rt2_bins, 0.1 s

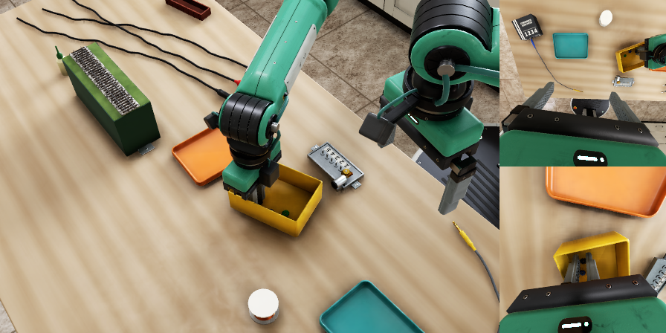R 774 -18 16, 1 1 -100, -89 -46 -1, 13. L 667 234 308, 0 0 -100, 0 -100 0, 110. Camera 1021 541 886, -25 -57 -79, -88 47 -7

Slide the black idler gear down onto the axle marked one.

0 128 128 133 128 128 128 235 128 128 128 128 128 128 0
